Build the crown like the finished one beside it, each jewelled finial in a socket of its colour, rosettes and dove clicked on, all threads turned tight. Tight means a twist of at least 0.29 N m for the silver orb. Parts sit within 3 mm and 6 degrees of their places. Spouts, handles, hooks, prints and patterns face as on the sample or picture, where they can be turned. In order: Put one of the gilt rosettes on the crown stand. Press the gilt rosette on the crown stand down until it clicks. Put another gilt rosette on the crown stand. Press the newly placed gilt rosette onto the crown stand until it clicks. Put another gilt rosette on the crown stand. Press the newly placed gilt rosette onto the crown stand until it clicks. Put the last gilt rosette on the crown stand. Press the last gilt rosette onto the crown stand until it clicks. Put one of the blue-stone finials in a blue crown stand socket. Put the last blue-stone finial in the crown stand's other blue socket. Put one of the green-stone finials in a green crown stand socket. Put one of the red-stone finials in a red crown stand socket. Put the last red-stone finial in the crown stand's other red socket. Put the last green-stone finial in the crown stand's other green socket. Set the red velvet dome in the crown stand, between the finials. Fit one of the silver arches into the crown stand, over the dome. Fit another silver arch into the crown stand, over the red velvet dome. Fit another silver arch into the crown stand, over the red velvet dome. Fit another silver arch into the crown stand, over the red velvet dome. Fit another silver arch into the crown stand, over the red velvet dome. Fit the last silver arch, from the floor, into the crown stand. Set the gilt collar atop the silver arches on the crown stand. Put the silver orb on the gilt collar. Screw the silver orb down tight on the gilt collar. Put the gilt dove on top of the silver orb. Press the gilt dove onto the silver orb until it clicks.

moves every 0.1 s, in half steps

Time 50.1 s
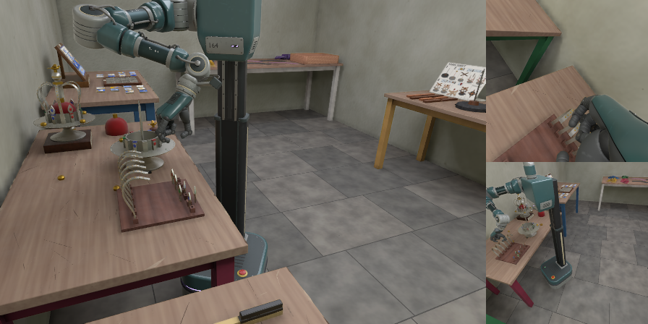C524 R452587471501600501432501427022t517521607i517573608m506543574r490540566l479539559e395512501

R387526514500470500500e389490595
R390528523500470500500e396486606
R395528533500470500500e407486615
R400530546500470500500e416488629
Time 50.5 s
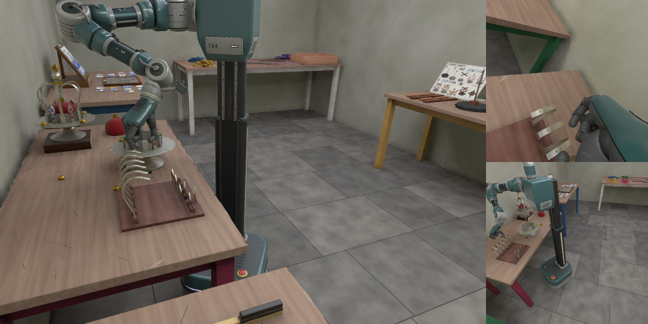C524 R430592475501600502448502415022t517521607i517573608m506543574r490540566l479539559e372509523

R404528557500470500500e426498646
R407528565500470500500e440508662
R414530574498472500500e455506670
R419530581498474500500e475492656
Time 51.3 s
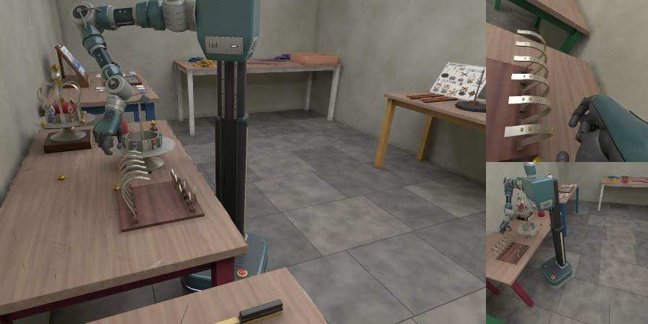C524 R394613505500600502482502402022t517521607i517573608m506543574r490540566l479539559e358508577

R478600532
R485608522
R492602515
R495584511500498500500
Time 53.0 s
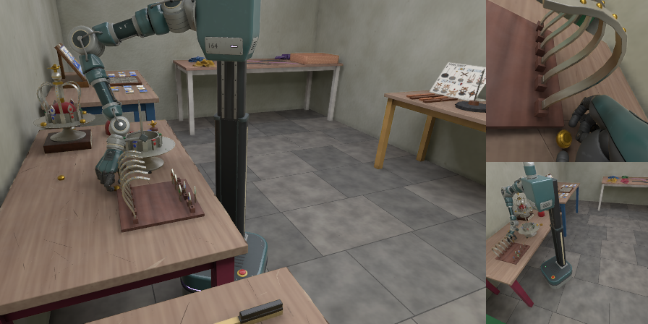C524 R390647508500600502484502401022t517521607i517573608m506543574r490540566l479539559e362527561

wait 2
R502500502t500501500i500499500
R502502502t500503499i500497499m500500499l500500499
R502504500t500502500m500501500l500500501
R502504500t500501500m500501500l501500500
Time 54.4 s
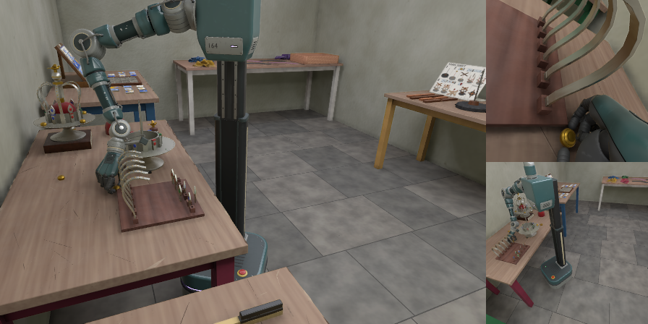C524 R390650508500600501484501401016t517525606i517568607m506544574r490540566l478539560e363529560

R504508502
R502498502i500502502
hold
Ri499502502
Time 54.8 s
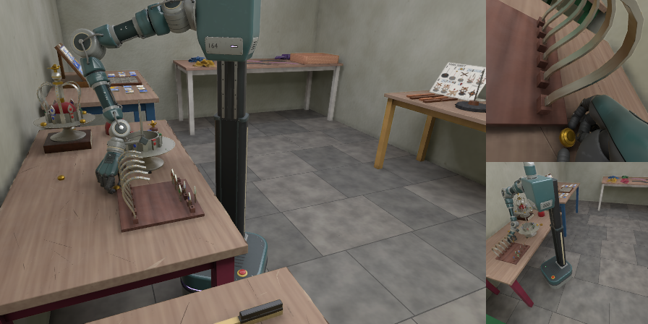C524 R390650508500600501484501401017t517524606i518569607m506544574r490540566l478539560e363529560

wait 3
R504502502
hold
hold
Rt500505500i500496501
hold
Ri500495500
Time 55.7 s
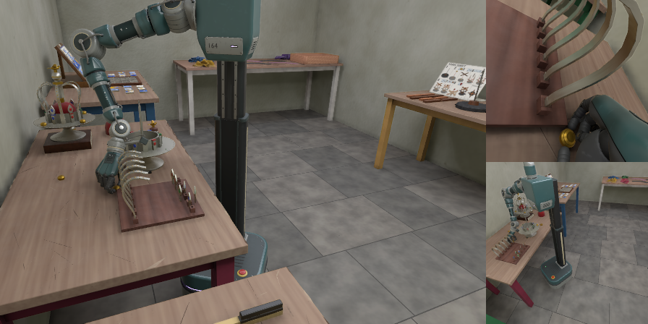C524 R390650508500600501484501401012t517528606i517566608m506544574r490540566l478539560e363529560

R503504504t500501500i500495500
Rt500499499i500498499r500500499
Rt501502498i501496498m500500497r500500497l501500498
Rt501506498i501495498
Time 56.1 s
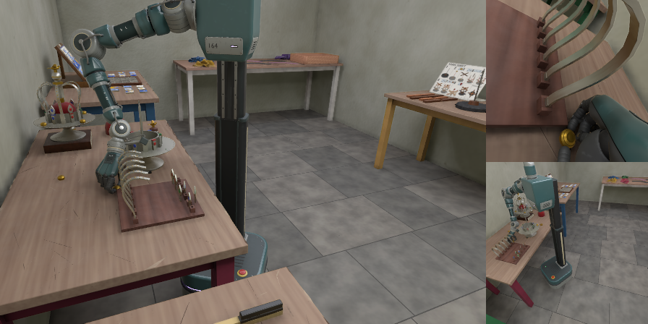C524 R390650508500600501484501401011t517527606i518564607m506544574r490540565l479539559e363530560

Rm500500497r500500497l501500497
Rt500506499i501494499m500500497r500500497
Rt500506498m500500497r500500497l501500497
R501498504i501493499m500500497r500500497
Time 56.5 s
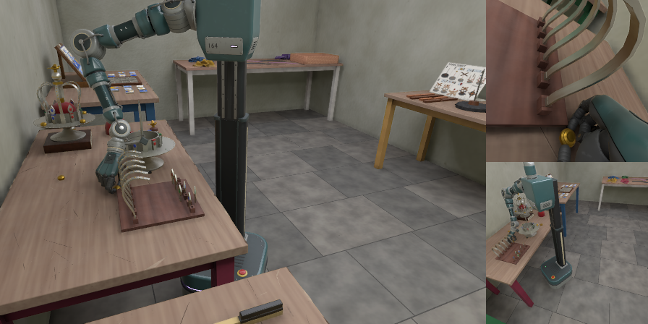C524 R390650508500600501484501401010t517529606i518564607m506544569r490540561l479539555e363530560

R503492504i501493498m500500497r500500497l500500498
R504482502m500500497l500500498
R502470500m500500497r500501497l500500498
R500468500
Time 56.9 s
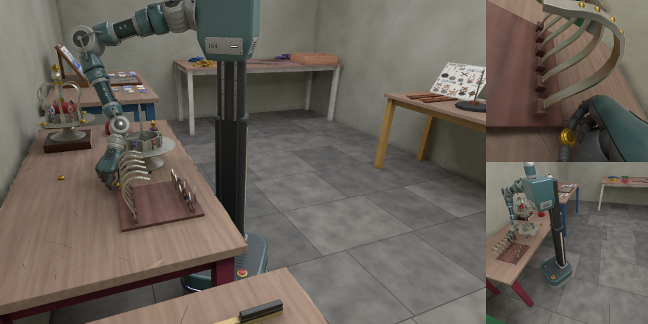C524 R390646508500600502484502401009t517530606i518564608m506544565r491540558l479539553e362527562

R502474500m500501498l500501499
R504484500
R502492500m500501498r499501499l500501499
hold
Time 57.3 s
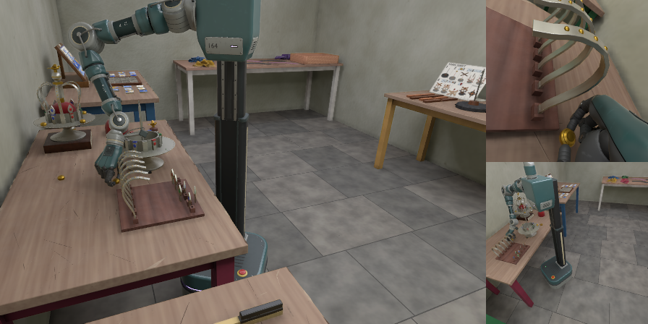C524 R390643509500600502484502401010t517530606i518564608m506545563r490541557l479540552e361524563

hold
Rr500502499l500501499
R499486508500496500500
R492464519500486500500
R486442531500474500500
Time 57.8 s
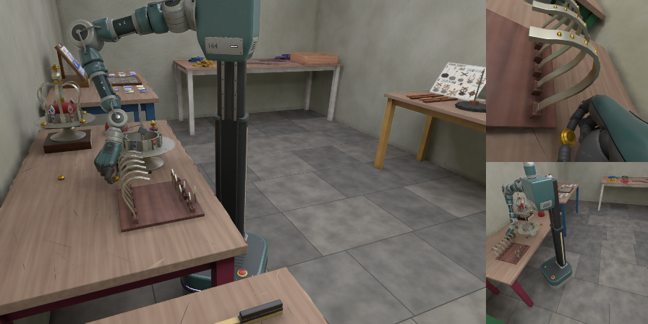C524 R389639510500600502489502401010t517530606i518564608m506545562r490543556l478541551e360521567

R483428538498464500500
R485422540498458500500
R487424541498454500500
R491432539498452500500
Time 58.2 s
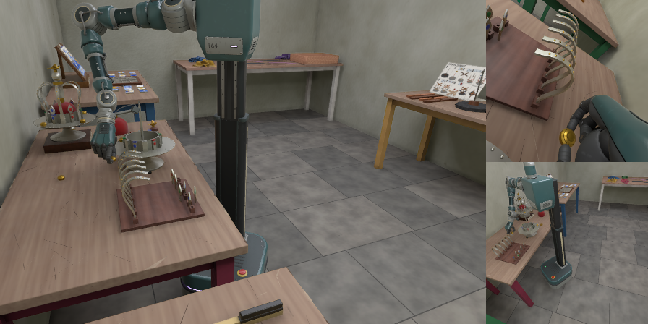C524 R385624519499600500519501402010t517530606i518564608m506545562r490543556l478541551e359507584

R497446538500454498500
R505462539500454498500
R511478540498450498500
R515496542498452498500
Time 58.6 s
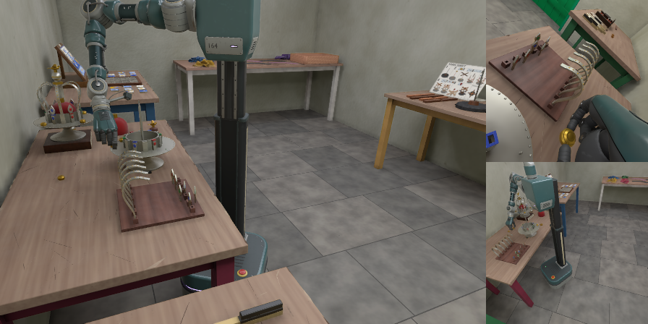C524 R384616527499600500549500413010t517530606i518564608m506545562r490543556l478541551e362502596

R517516544500456498500e497504494
R519526539500462498500e491506477
R518528532500470500500e491508473
R515524524500478500500e493510477
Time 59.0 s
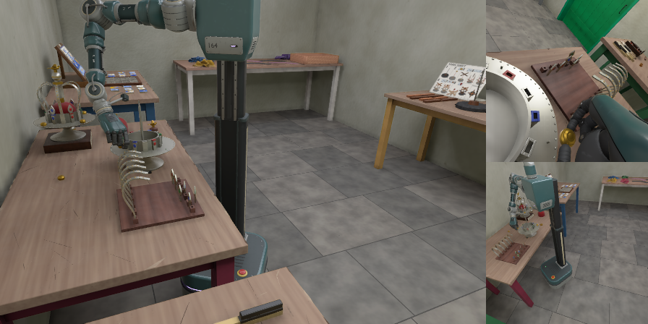C524 R388620536500600499575499434010t517530606i518564608m506545562r490543556l478541551e361503593

R510518517500488500500e494506483
R507510511e497506490
Re499502496
hold
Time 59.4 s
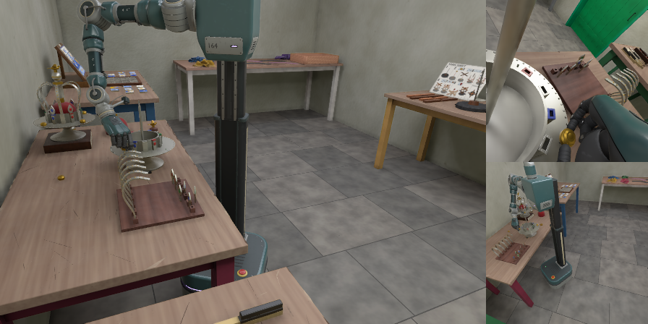C524 R389623539500600499578499438010t517530606i518564608m506545562r490543556l478541551e360504591

hold
hold
R502502498
R500504498
R500506498
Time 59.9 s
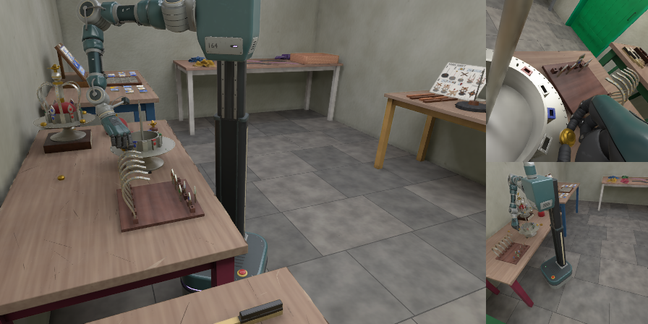C524 R389624539500600499578499438010t517530606i518564608m506545562r490543556l478541551e360504590

R500506498
R500504498
R500504498498498502500
R502504500
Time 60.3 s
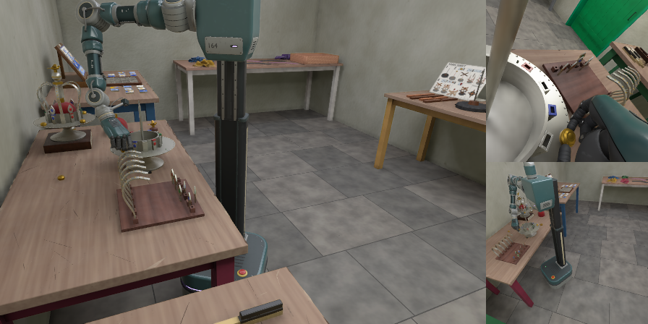C524 R389625538500600499579499438010t517530606i518564608m506545562r490543556l478541551e360505588

R502504500
R502504500
R502504500
R502504500
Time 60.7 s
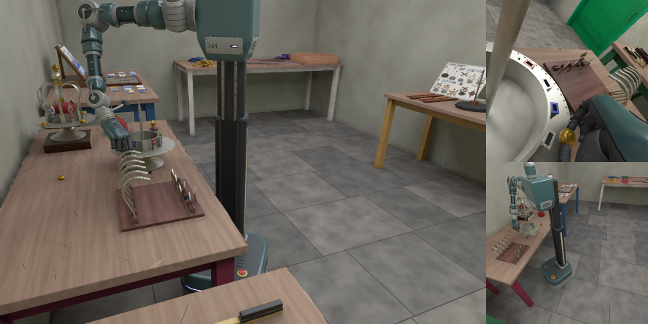C524 R389627538500600498579499439010t517530606i518564608m506545562r490543556l478541551e359505587

R502504500
R502504500
R502504500
R502504500
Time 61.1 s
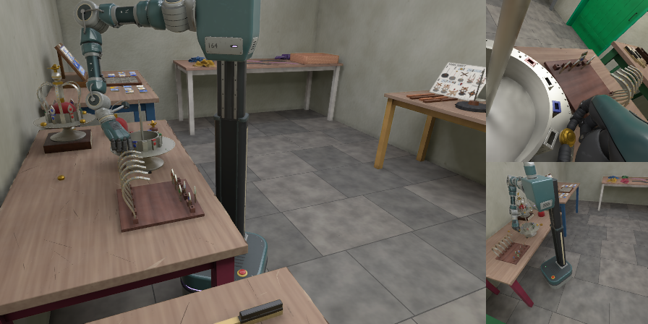C524 R389628538500600498579499439010t517530606i518564608m506545562r490543556l478541551e359506586

hold
R502498500
hold
hold
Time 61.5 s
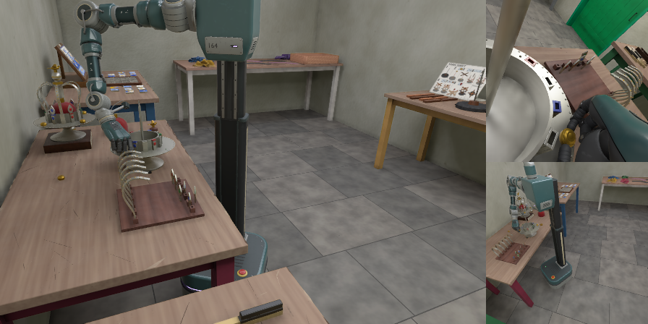C524 R389628538500600498579499439010t517530606i518564607m506545562r490543556l478541551e359506586

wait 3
R502498500t501504499i501494497
R502496500t500502500i500498499
Rt500499500i500501500
Ri500501500
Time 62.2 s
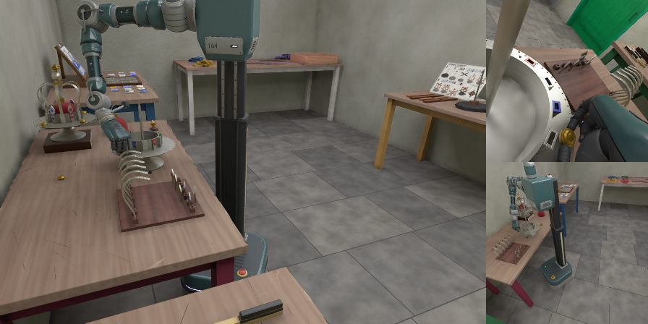C524 R389628538500600498579499439011t518529606i517565608m506545562r490543556l478541551e359506586

R502492500t499498500i500501500
R502486500t499497500i500502500
R500480502t500496500i500503500
R495476505t500497500m500500501
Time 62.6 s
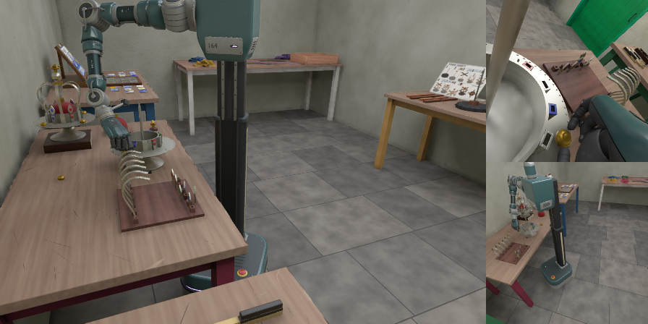C524 R389625538500600498579499439016t517526606i517568608m506545562r490543556l478541551e360505589

R490482513m500499505r500499502l500499501
R486490516m500498507r500498506l501498505
R486500514m500498508r500498505l500499504e500496502
R491506509m500500506r500499507l501499506e497500492
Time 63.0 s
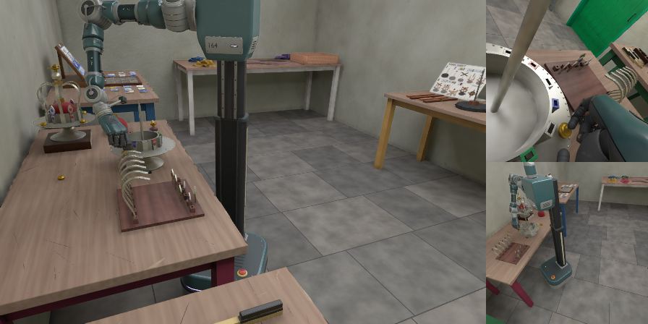C524 R385624542500600498579499439017t517524606i517569608m506543571r490541561l478540555e361503592

R496510503m500501504r500499505e496506487
R500510500l501499504e496508487
R500512502r500500502l500500502e496508487
R500514502i499502501m500500501e496508485
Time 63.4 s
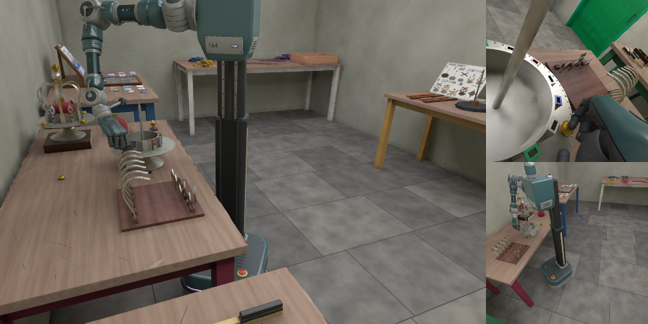C524 R385625541500600498579498439017t517524606i518568605m506544573r490540566l479539559e360503590

R498514502i499502502
Ri499503504
Ri498503505
Ri498504506
hold
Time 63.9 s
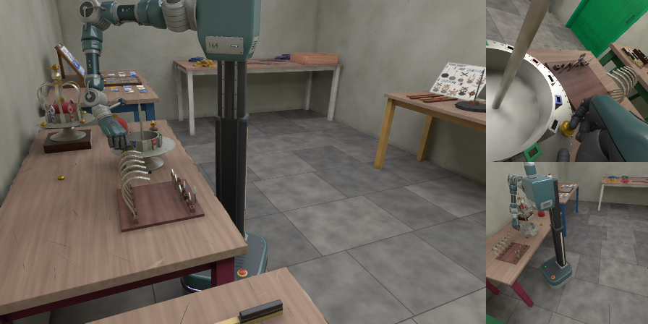C524 R385626541501600498579497439017t517524606i518568605m506544574r490541566l479539560e360504589

Ri498504506
R498510502t500497500i498508506
R496498501i497510506
R492484499503494504500i497511506
R485472492502484502500i498510505
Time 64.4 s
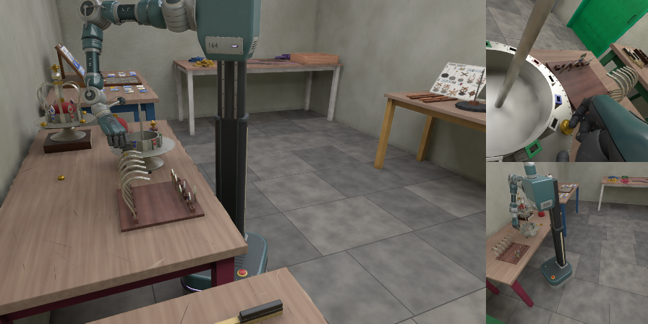C524 R385624542501600498579498439021t517522606i517572609m506544574r490541566l479539560e360503591

R475466489502472502500i499503501
R463474489502458502500i501496497
R455486488502444500500i501494496
R451500486502436500500
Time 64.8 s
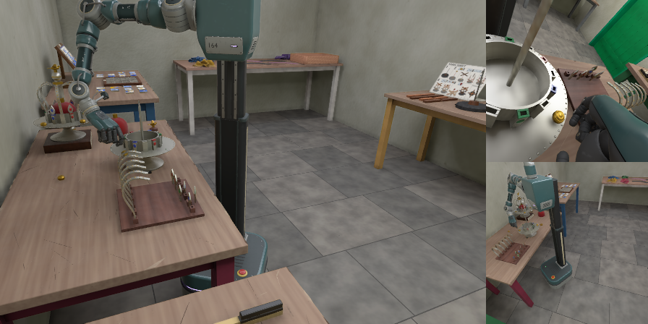C524 R378619540500600499592500461024t517521606i516576610m506544574r490541566l479539560e360503589

R451510486500432500500
R453516486500430500500
R453520486502428500500
R455524486502428502500
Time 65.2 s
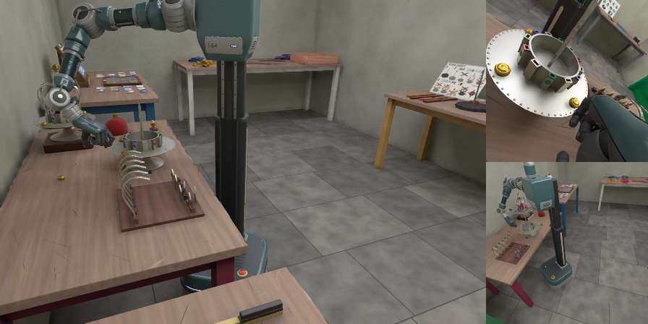C524 R367621536501600499599499512022t517521606i516573608m506544574r490541566l479539560e358510576

R455526486500430502500
R455528486500430500500
R455528486500428500500
R455528488500428502500
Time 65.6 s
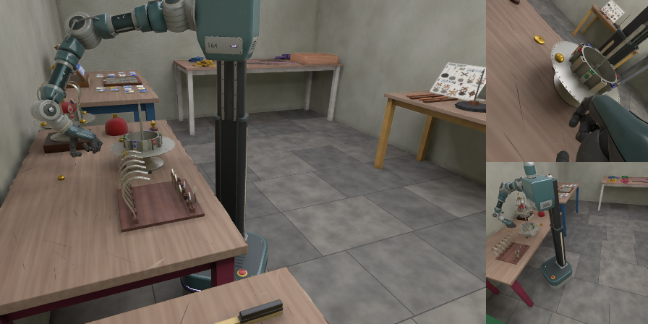C524 R356627533501600499579500562022t517521606i516573608m506544574r490541566l479539560e360518562

R455528488500430502500
R455530488500430502500
R453532488500430502500
R451534488498434502500
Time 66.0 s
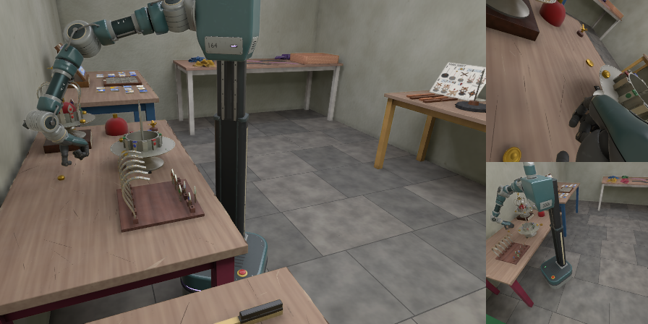C524 R345635529501600499530500595022t517521606i516573608m506544574r490541566l479539560e363524552

R451534488498440502500e517526460
R457532489500452502500
R463528489500466502500
R474520495500480500500
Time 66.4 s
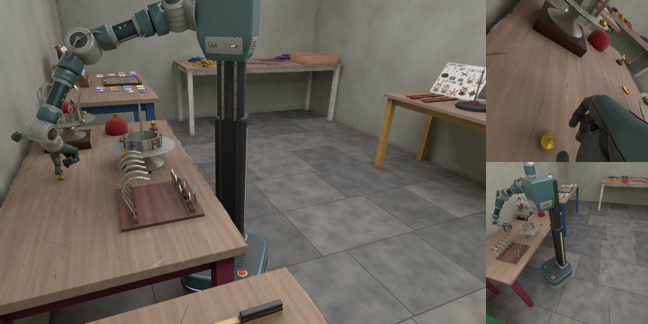C524 R335642526501600499493501600022t517521606i516573608m506544574r490541566l479539560e366530545

R484512498498488500500
R494506499
R500500502500500502500
hold
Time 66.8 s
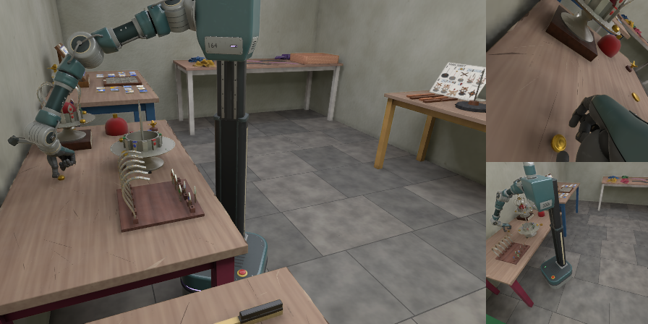C524 R332644526501600499488501599022t517521606i516573608m506544574r490541566l479539560e368532544

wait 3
R504498502
hold
hold
R504506500
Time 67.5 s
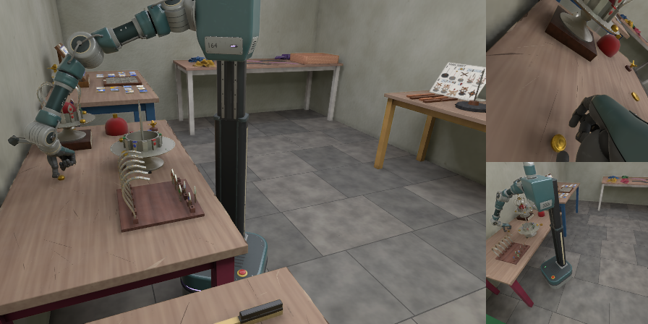C524 R332644526501600499488501599022t517521606i516573608m506544574r490541566l479539560e368532544

R504514499498500502500
R504514497
R502510498
R502506500
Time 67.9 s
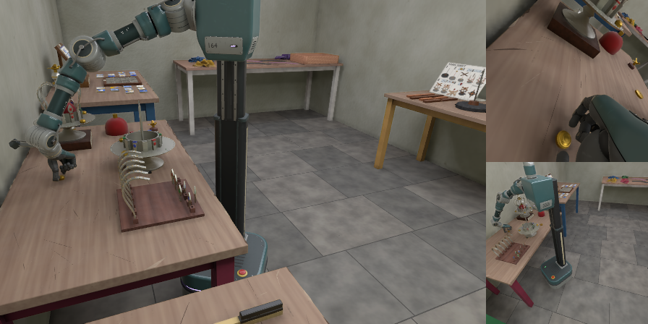C524 R332647525500600498488502599022t517521606i516573608m506544574r490541566l479539560e369535543

hold
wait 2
Rt500502500i501496500
R504500502
R504504502t500502500
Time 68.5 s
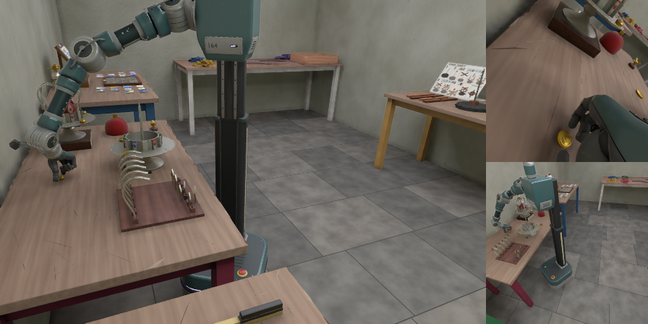C524 R332648525500600498488502599019t517523606i517570608m506544574r490541566l479539560e370536542

R504504500t499500500
R502504500t500501500i500497499m500500499r500500499l500500499
R502504502i499500500m500500501r500499500l501500500
R503504504i500498499m500499500
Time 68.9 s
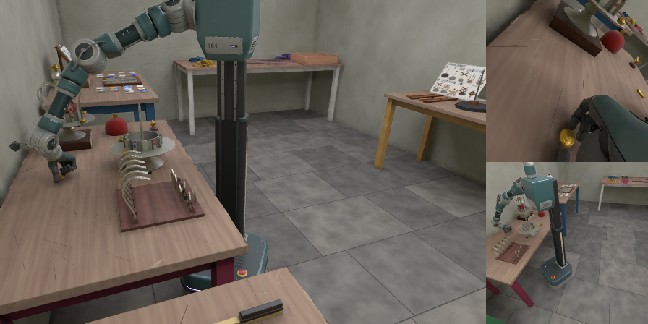C524 R332649525500600498488502599017t517524606i517568607m506544574r490540565l479539559e371537542

R504502502t500501500i500501500m500500501r500500501l500500501
R502502502
R502504500
R504504500
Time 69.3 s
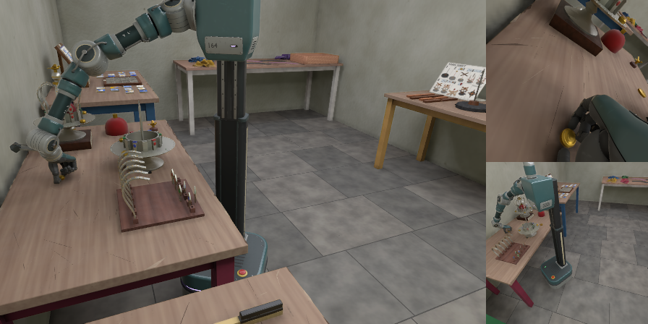C524 R332650525500600498488502599016t517525606i517568607m506544575r490540566l478539560e372539541

R502498502
hold
R504498502i499501501
hold
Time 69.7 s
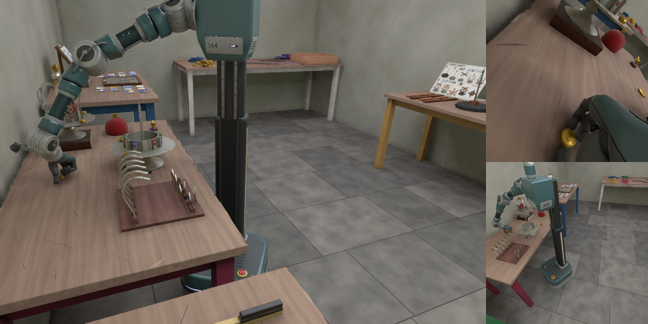C524 R332650525500600498488502599016t517525606i517569607m506544575r490540566l478539560e372538541

Ri499501502
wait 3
R504502500
hold
Ri499502501
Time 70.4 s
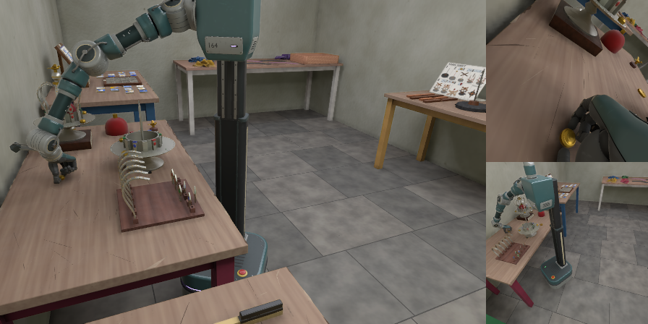C524 R332650525500600498488502599016t517525606i517569607m506544575r490540566l478539560e372539541

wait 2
Rt501504500i501496501
Rt501505500
Ri501495501
Rt500501500i500498500
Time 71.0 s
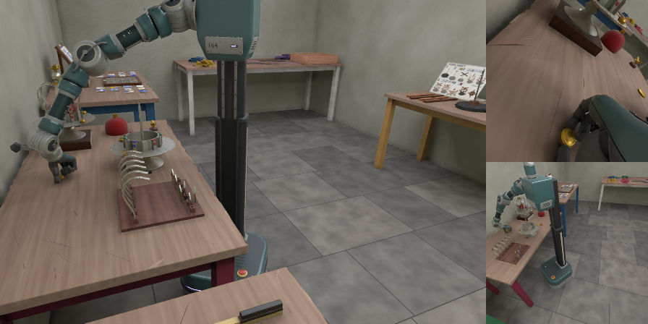C524 R332650525500600498489502599011t518528607i518566607m506544575r490540566l478539560e372539541

Rt500500499m500500499r500500499l501500499
R502500500498498500500t500502498i500496498m500500497r500500497l501500497
R504500500t500505498i501494498
Rm500500497r500500497l501500497
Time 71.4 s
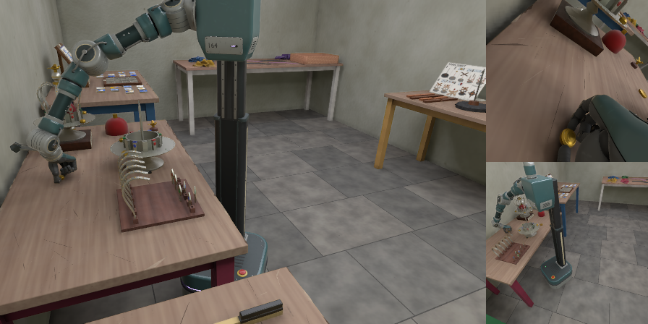C524 R332650525500600498488502599010t517529606i518565606m506544572r490540564l479539558e372538541

Rt500506498i501494498m500500497r500500497l501500497
Rm500500497r500500497
R502496500t501506498i501494499m500500497r500500497l500500498
R504490500m500500497r500500497l500500498
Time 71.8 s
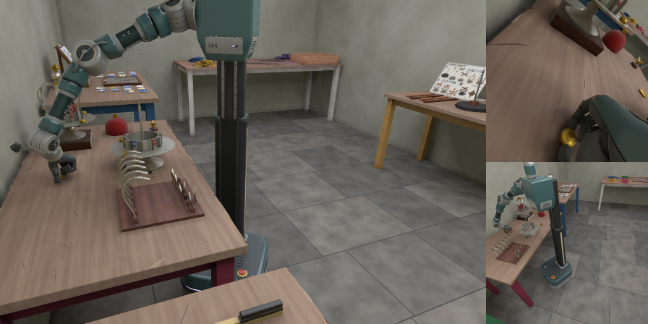C524 R332650525500600498488502599009t517530606i518564607m506544569r491540561l479539555e371538541

R504482502i501493498m500500497l500500498
R502472502m500500497r500501498l500501498
R502466502
R504470502m500501497r499501498l500501499
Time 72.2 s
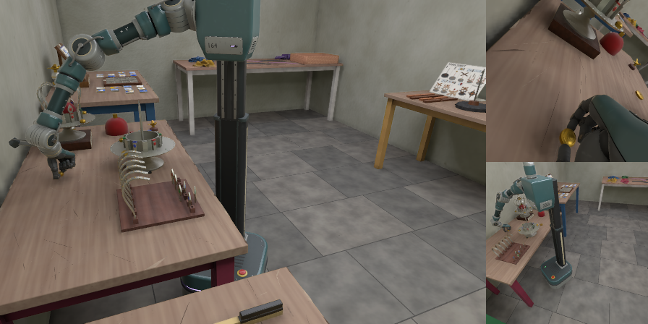C524 R332646525500600497488503599009t518530606i518564608m506544565r491540558l479540552e368533544

R504480502
hold
Rr500502499l500501499
hold
hold
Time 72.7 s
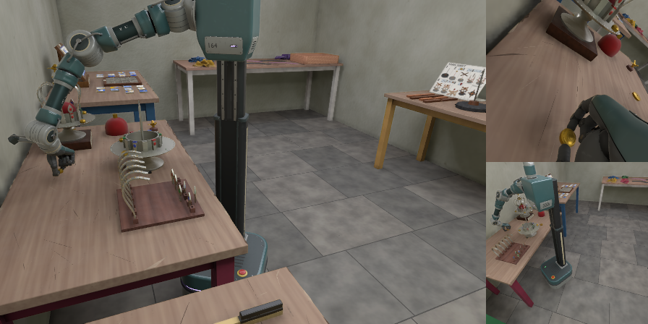C524 R332643525500600497488503599010t518530606i518564608m506545563r490542556l478541551e367531545

R527486497500504500500
R554476491500506500500
R576466485500508500500
R591460485500510500500
